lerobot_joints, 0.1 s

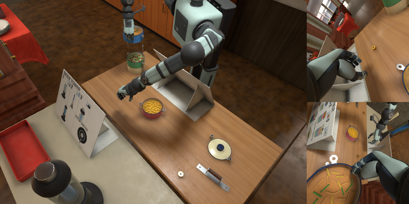R joints 142 29 57 119 46 -31 -64, 388 -93 317, -14 -33 -93, 32 88 -36, 0, tips 13 32 104, 17 42 105, 3 41 104, -10 39 103. L joints 120 40 25 101 5 -12 -82, 517 198 141, 0 0 -100, -58 82 0, 30, tips 13 -18 104, 18 -61 105, 3 -61 105, -11 -61 102. Torso joints 758. Base. Camera 651 908 979, -24 -59 -77, -94 35 2
{"right_j1.pos": 141.7, "right_j2.pos": 29.5, "right_j3.pos": 57.2, "right_j4.pos": 119.1, "right_j5.pos": 46.4, "right_j6.pos": -31.0, "right_j7.pos": -64.3, "right_grip.pos": 0, "right_thumb_x.pos": 13.3, "right_thumb_y.pos": 31.6, "right_thumb_z.pos": 103.8, "right_index_x.pos": 17.3, "right_index_y.pos": 42.1, "right_index_z.pos": 105.5, "right_middle_x.pos": 2.6, "right_middle_y.pos": 40.8, "right_middle_z.pos": 104.4, "right_ring_x.pos": -10.5, "right_ring_y.pos": 38.5, "right_ring_z.pos": 102.6, "left_j1.pos": 119.8, "left_j2.pos": 40.1, "left_j3.pos": 25.2, "left_j4.pos": 100.9, "left_j5.pos": 4.7, "left_j6.pos": -12.0, "left_j7.pos": -81.8, "left_grip.pos": 37, "left_thumb_x.pos": 12.7, "left_thumb_y.pos": -18.5, "left_thumb_z.pos": 104.2, "left_index_x.pos": 17.9, "left_index_y.pos": -60.7, "left_index_z.pos": 105.1, "left_middle_x.pos": 3.2, "left_middle_y.pos": -61.0, "left_middle_z.pos": 104.9, "left_ring_x.pos": -10.7, "left_ring_y.pos": -60.7, "left_ring_z.pos": 102.2, "t1.pos": 758.1, "forward.pos": 0.0, "left.pos": 0.0, "turn_left.pos": 0.0}

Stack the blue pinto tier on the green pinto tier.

{"right_j1.pos": 140.2, "right_j2.pos": 32.4, "right_j3.pos": 54.1, "right_j4.pos": 123.4, "right_j5.pos": 46.4, "right_j6.pos": -25.1, "right_j7.pos": -61.2, "right_grip.pos": 0, "right_thumb_x.pos": 18.0, "right_thumb_y.pos": 61.1, "right_thumb_z.pos": 87.9, "right_index_x.pos": 15.4, "right_index_y.pos": 22.6, "right_index_z.pos": 95.8, "right_middle_x.pos": 3.7, "right_middle_y.pos": 33.7, "right_middle_z.pos": 100.7, "right_ring_x.pos": -10.4, "right_ring_y.pos": 38.4, "right_ring_z.pos": 102.5, "left_j1.pos": 119.7, "left_j2.pos": 40.1, "left_j3.pos": 25.2, "left_j4.pos": 100.8, "left_j5.pos": 4.6, "left_j6.pos": -12.1, "left_j7.pos": -81.8, "left_grip.pos": 38, "left_thumb_x.pos": 12.6, "left_thumb_y.pos": -18.4, "left_thumb_z.pos": 104.1, "left_index_x.pos": 17.7, "left_index_y.pos": -61.0, "left_index_z.pos": 105.1, "left_middle_x.pos": 3.3, "left_middle_y.pos": -61.1, "left_middle_z.pos": 104.8, "left_ring_x.pos": -10.1, "left_ring_y.pos": -60.7, "left_ring_z.pos": 102.4, "t1.pos": 758.2, "forward.pos": 0.0, "left.pos": -0.1, "turn_left.pos": 0.0}
